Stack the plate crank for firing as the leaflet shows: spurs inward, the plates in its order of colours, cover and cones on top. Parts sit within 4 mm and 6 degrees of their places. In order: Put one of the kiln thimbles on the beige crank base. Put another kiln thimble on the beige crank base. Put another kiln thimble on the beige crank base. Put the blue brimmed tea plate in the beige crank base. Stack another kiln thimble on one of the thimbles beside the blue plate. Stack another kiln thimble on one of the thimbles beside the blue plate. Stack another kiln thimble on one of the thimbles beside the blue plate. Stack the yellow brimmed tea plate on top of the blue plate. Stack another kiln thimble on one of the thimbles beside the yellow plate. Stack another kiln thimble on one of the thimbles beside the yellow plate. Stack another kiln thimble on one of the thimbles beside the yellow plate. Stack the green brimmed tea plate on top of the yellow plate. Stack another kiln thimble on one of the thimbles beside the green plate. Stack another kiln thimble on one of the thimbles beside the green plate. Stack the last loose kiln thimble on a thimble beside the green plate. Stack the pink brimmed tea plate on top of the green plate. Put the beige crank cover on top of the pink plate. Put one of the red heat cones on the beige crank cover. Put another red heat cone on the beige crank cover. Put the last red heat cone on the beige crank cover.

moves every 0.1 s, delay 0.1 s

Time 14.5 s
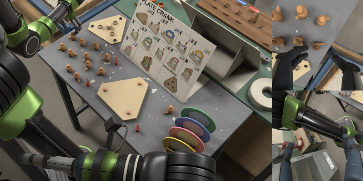C556 R464637303432564535572568516126t500425646i512574647m488574647e477688305 L412774524500600500410500543050t500534645i512468647m488468647e391705439

R469531503512509519500
R470529505511509517500 L499500500
R475523505509507514500
R481516505507505510500
R488509503
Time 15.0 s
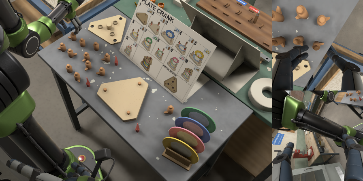C556 R452648304424538552554582520126t500425646i512574647m488574647e452701313 L412774524500600500410500543050t500534645i512468647m488468647e391705439

hold
hold
hold
hold
hold
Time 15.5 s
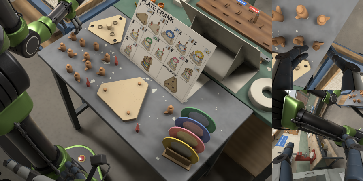C556 R450651305423532555550584522126t500425646i512574647m488574647e447702316 L412774524500600500410500543050t500534645i512468647m488468647e392705439

hold
hold
R497499499 L498499500
hold
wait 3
R499500500 L499500499500502500500
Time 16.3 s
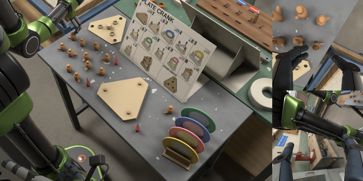C556 R449651304423532555551584521126t500425646i512574647m488574647e447702316 L412774524500600500410500543050t500534645i512468647m488468647e391705439

L499500499500505500500
L499500499500509500500
L500500499500513500500
L500500499500515500500
L500499499500516500500
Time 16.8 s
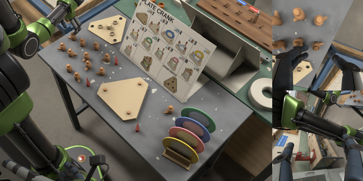C556 R449651304423532555551584521126t500425646i512574647m488574647e447702316 L412774523500600500414500552050t500534645i512468647m488468647e391705438

L500499499500513499500
L499500499500510499500
L499500499
L499500500500503500500
hold
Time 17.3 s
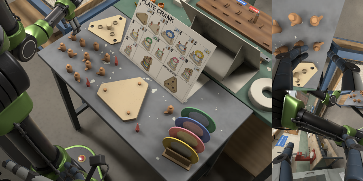C556 R449651304423532555551584521126t500425646i512574647m488574647e447702316 L412774523500600500423500564050t500534645i512468647m488468647e389705435

hold
hold
L500505499t500498500i500502500m500502500
L500511499t500490498i500508499m500508499
L501520499t500497500i500502500m500502500
L501526499t500489497i500509498m500509498
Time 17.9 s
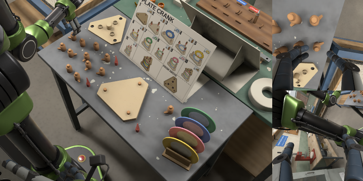C556 R449651304423532555551584521126t500425646i512574647m488574647e447702316 L412775523500600500424500565044t500531645i512470646m488470646e389705435

L501526499t500502501i500498500m500498500
L499522499
Li500496501m500496501
L499506500
L499502500
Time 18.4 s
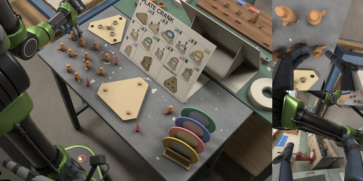C556 R449651305423532555551584521126t500425646i512574647m488574647e447702316 L413784523500600500424500565041t500530645i512471646m488471646e390705437

hold
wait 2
Lt500495500i500505500m500505500
hold
Lt500495500i500505500m500505500
Lt500495500i500505500m500505500
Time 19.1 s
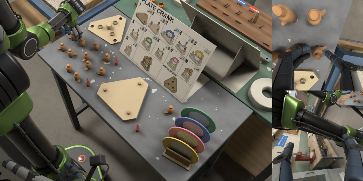C556 R449651304423532555551584521126t500425646i512574647m488574647e447702316 L413785523500600500424500565036t500527646i512474646m488474646e390705437

Lt500495500i500505500m500505500
Lt500495500i500505500m500505500
Lt500495500i500505500m500505500
Lt500495500i500505500m500505500
Lt500499500i500505500m500501500
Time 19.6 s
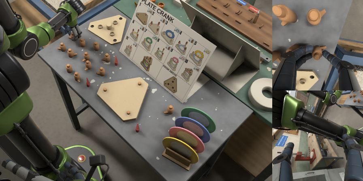C556 R449651304423532555551584521126t500425646i512574647m488574647e447702316 L413785523500600500424500565022t500520646i512481646m488480647e390705437

Lt500499500i500501500
Lt500494498i500503499m500504499
Lt500490497i500505498m500507498
Lt500491497
Li500506498m500507498
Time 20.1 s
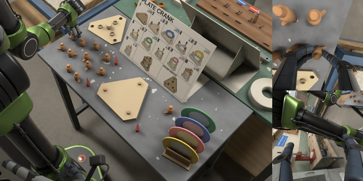C556 R449651304423532555551584521126t500425646i512574647m488574647e447702316 L413785523500600500424500565019t500518646i512483647m488481647e390705437

L499499500
L499497500
L500492499t500492497
L501484497500501500500
L504475491500504500500i500507498m500508498
L508466481500508500500t500492497
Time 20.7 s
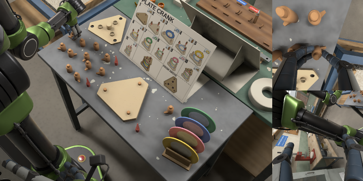C556 R449651304423532555551584521126t500425646i512574647m488574647e447702316 L413783523500600500424500565018t500517645i512483647m488482647e390705436

L514461470500511500500m500508497
L520459460500514500500t500491497i500508497m500509497
L525460452500516500500t500490496i500509497
L527462447500516499500m500509497
L529466444499517499500
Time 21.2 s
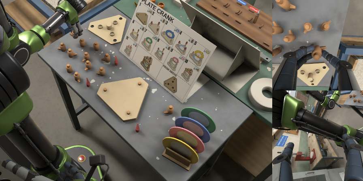C556 R449651304423532555551584522126t500425646i512574647m488574647e447702316 L420768511499600501434499576018t500517645i512483646m488482647e384705426

L531469443499517499500
L533474442499517500500
L534478441499517500500
L536484441499517500500
L538488441499517499500
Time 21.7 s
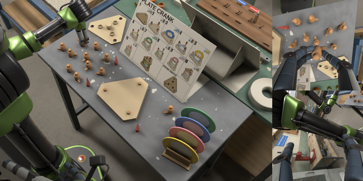C556 R449651304423532555551584522126t500425646i512574647m488574647e447702316 L433756488499600501454499589017t500517645i512483646m488482647e373703421

L539494440499517499500
L541498440499517499500
L541502440498517500500
L542506441498516500500
L541508440498516500500
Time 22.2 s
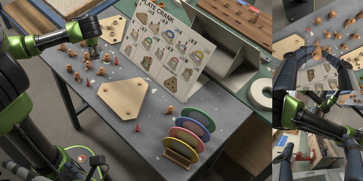C556 R449651304423532555551584522126t500425646i512574647m488574647e447702316 L450753465499600501476499597017t500517645i512483646m488482647e370704429

L541510440499517499500
L540512440499517499500
L539514440499517499500
L538516440499517500500
L538518440499517500500
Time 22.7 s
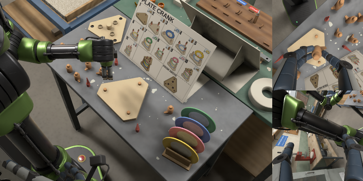C556 R449651304423532555551584522126t500425646i512574647m488574647e447702316 L467757442500600501499499600017t500517645i512483646m488482647e382705433

L537521442499517500500
L535524445499516499500
L529527452499514499500
L522529463499512499500
L514527475499509500500
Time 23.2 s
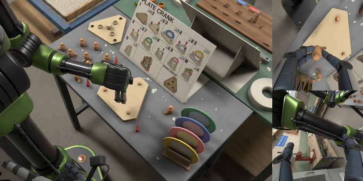C556 R449651304423532555551584522126t500425646i512574647m488574647e447702316 L482766419499600501521499598017t500517645i512483646m488482647e397705430

L507521487
L503514494499503500500
hold
hold
hold
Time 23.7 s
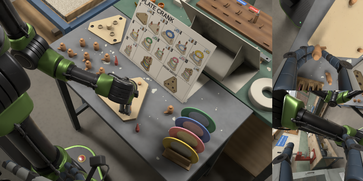C556 R449651304423532555551584522126t500425646i512574647m488574647e447702316 L486774413499600500529500596017t500517645i512483646m488482647e402704427

hold
L499502502499498499500
L499504503498496499500
L499507504498494499500
L499509505498493500500
L500511504499494500500
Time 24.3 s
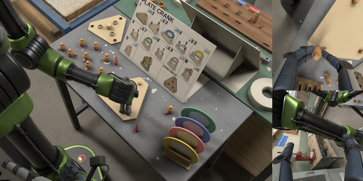C556 R449651304423532555551584522126t500425646i512574647m488574647e447702316 L486776413500600499526501596017t500517645i512483646m488482647e402704427

L499511503t500491497m500510496
L499509501
L499507501
hold
L499502501
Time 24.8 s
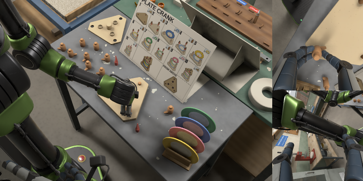C556 R449651304423532555551584522126t500425646i512574647m488574647e447702316 L487780414500600498521502598017t500517645i512483646m488482646e404704427

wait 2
L499502501t500493498i500507498m500507498
Lt500498499i500502499m500503499
L499503501t500501500i500499500m500499500
L499502501t500502500i500498500m500498500
L499496501t500503500i500497500m500497500
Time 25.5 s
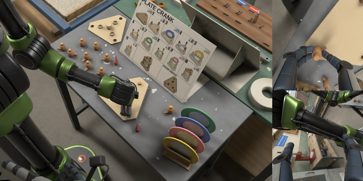C556 R449651304423532555551584522126t500425646i512574647m488574647e447702316 L487780414500600498521502598019t500518645i512482646m488481646e404704427

L499488501t500504500i500496500m500496500
L499477500t500511500i500489500m500489500
L498469501i500491500m500492500
L496465502500502500500
L492466506501505501500
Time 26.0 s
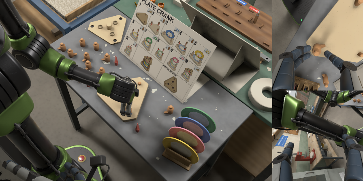C556 R449651304423532555551584522126t500425646i512574647m488574647e447702316 L487775414500600498521502598038t500528645i512473647m488472646e403704427

L484471512502508502500
L475478520502512503500
L463486529503515504500
L455493535504518504500
L449499540505520505500
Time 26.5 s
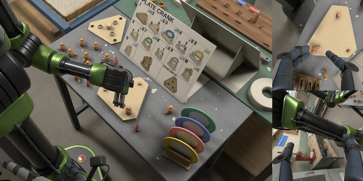C556 R449651304423532555550584522126t500425646i512574647m488574647e447702316 L480764419497600500533501594043t500530645i512471646m488471646e394705431

L447504542505521505500
L446507542505521505500
L446509542505521505500
L446510542505521505500
L446512542505521505500
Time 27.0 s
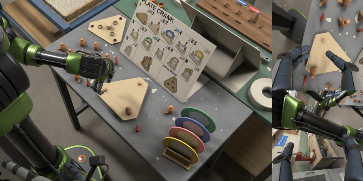C556 R449651304423532555551584522126t500425646i512574647m488574647e447702316 L459766435491599508558499581043t500530645i512471646m488471646e370703437

L446513541505521504500
L447514541505521504500
L448515539505520504500
L451514537505519504500
L460512530504516503500
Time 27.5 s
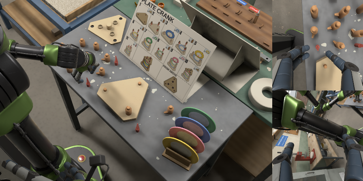C556 R449651304423532555551584522126t500425646i512574647m488574647e447702316 L437771452488598517579499561043t500530645i512471646m488471646e346696434

L471508522503512502500
L483505513
hold
hold
hold
